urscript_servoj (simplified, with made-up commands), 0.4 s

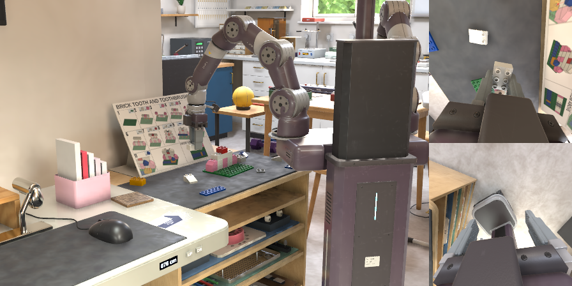R joints 10 0 32 123 0 25 10, 313 -232 856, -1 0 -100, -33 -95 0, 94. L joints 43 19 31 94 -1 36 65, 338 455 842, 0 2 -100, 96 29 0, 31. Torso joints 613. Base. Camera -1666 717 1319, 96 -16 -23, -16 -99 0
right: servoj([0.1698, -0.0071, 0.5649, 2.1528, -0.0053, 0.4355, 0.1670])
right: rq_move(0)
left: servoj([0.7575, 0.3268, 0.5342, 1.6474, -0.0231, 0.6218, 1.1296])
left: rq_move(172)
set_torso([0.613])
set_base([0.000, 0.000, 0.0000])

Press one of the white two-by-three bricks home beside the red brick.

right: servoj([0.1705, -0.0081, 0.5648, 2.1537, -0.0022, 0.4353, 0.1634])
left: servoj([0.5323, 0.2957, 0.5546, 1.6935, -0.0007, 0.5954, 1.7581])
left: rq_move(200)
set_base([0.000, 0.000, -0.0002])
